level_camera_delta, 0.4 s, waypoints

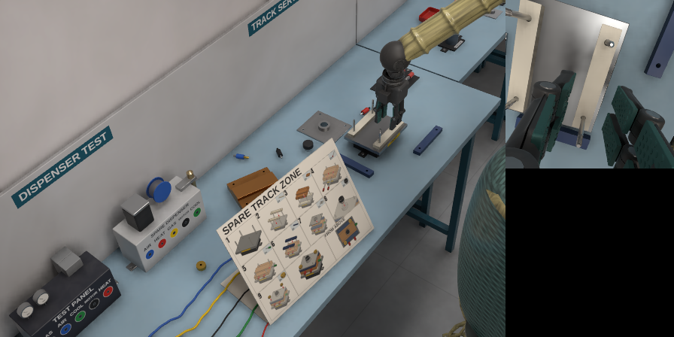R 274 1311 1486, -4 100 3, 75 5 -66, 40. Base. Camera 1440, -8 70 71, 99 11 0

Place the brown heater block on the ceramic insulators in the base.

R416480473499510499540 B500500500
